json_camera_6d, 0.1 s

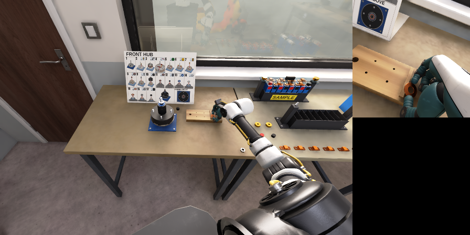R 207 -2 873, -36 63 69, 4 -73 68, 14, tips 17 26 107, 17 65 108, 6 43 73, -9 40 66, -21 39 59. Base. Head -27 46. Camera 653, 0 -68 -73
{"arm": {"position": [0.207, -0.002, 0.873], "rotation": [-0.933, -0.272, -0.238, 0.039, -0.730, 0.683], "gripper": 0.014, "thumb": [0.017, 0.026, 0.107], "index": [0.017, 0.065, 0.108], "middle": [0.006, 0.043, 0.073], "ring": [-0.009, 0.040, 0.066], "little": [-0.021, 0.039, 0.059]}, "base": [0.000, 0.000, 0.000], "head": [-0.472, 0.804]}

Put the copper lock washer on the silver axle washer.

{"arm": {"position": [0.207, -0.002, 0.873], "rotation": [-0.932, -0.272, -0.238, 0.039, -0.729, 0.683], "gripper": 0.010, "thumb": [0.017, 0.028, 0.106], "index": [0.018, 0.061, 0.107], "middle": [0.007, 0.043, 0.070], "ring": [-0.009, 0.040, 0.063], "little": [-0.021, 0.039, 0.056]}, "base": [0.000, 0.000, 0.000], "head": [-0.472, 0.804]}
